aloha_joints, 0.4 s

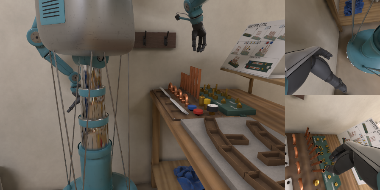R joints 62 67 -78 115 47 -69 66, 439 -327 1051, -16 1 -99, 97 -20 -16, 22, tips 15 28 124, 21 66 126, 4 66 125. L joints -25 18 -21 75 5 -38 23, 72 254 666, -52 0 -85, -85 0 52, 96, tips 15 12 123, 21 -106 124, 4 -106 125. Torso joints 479. Base. Camera -588 -762 1078, 77 59 -25, 61 -79 0
[-0.444, 0.317, -0.359, 1.306, 0.089, -0.664, 0.401, 1.00, 0.015, 0.012, 0.123, 0.021, -0.106, 0.124, 0.004, -0.106, 0.125, 1.091, 1.167, -1.366, 2.002, 0.815, -1.206, 1.154, 0.23, 0.015, 0.028, 0.124, 0.021, 0.066, 0.126, 0.004, 0.066, 0.125, 0.479, 0.000, 0.000, 0.000]

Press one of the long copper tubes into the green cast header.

[-0.448, 0.318, -0.357, 1.306, 0.087, -0.659, 0.402, 1.00, 0.015, 0.012, 0.123, 0.021, -0.106, 0.124, 0.004, -0.106, 0.125, 1.089, 1.174, -1.366, 2.013, 0.809, -1.206, 1.161, 0.24, 0.015, 0.028, 0.125, 0.021, 0.066, 0.126, 0.004, 0.065, 0.125, 0.479, 0.048, 0.004, 0.107]
